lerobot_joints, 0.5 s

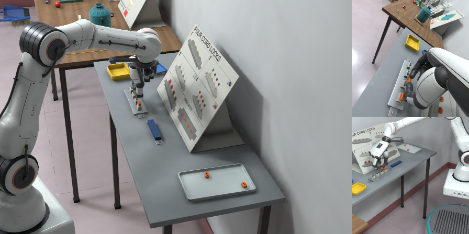R joints -14 20 95 25 55 -89, 630 261 51, 0 -1 -100, 41 91 -1, 4, tips 24 48 155, 25 84 157, 9 62 97, -14 58 86, -31 57 78. Torso joints 342. Base. Camera -268 -1226 1077, 49 68 -55, 82 -58 1
{"j1.pos": -13.9, "j2.pos": 20.3, "j3.pos": 94.5, "j4.pos": 24.6, "j5.pos": 55.3, "j6.pos": -89.3, "grip.pos": 3, "thumb_x.pos": 24.4, "thumb_y.pos": 47.7, "thumb_z.pos": 155.0, "index_x.pos": 25.3, "index_y.pos": 83.8, "index_z.pos": 157.2, "middle_x.pos": 8.8, "middle_y.pos": 61.9, "middle_z.pos": 97.5, "ring_x.pos": -13.9, "ring_y.pos": 58.1, "ring_z.pos": 86.4, "little_x.pos": -30.5, "little_y.pos": 57.3, "little_z.pos": 78.1, "t1.pos": 342.0, "forward.pos": 0.0, "left.pos": 0.0, "turn_left.pos": 0.0}

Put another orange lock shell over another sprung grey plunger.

{"j1.pos": -12.8, "j2.pos": 22.2, "j3.pos": 92.2, "j4.pos": 24.5, "j5.pos": 60.8, "j6.pos": -96.1, "grip.pos": 0, "thumb_x.pos": 25.0, "thumb_y.pos": 51.4, "thumb_z.pos": 153.7, "index_x.pos": 25.5, "index_y.pos": 81.5, "index_z.pos": 155.7, "middle_x.pos": 8.7, "middle_y.pos": 61.9, "middle_z.pos": 97.4, "ring_x.pos": -14.0, "ring_y.pos": 58.4, "ring_z.pos": 86.0, "little_x.pos": -30.0, "little_y.pos": 57.3, "little_z.pos": 78.1, "t1.pos": 342.0, "forward.pos": 0.0, "left.pos": 0.0, "turn_left.pos": 0.0}
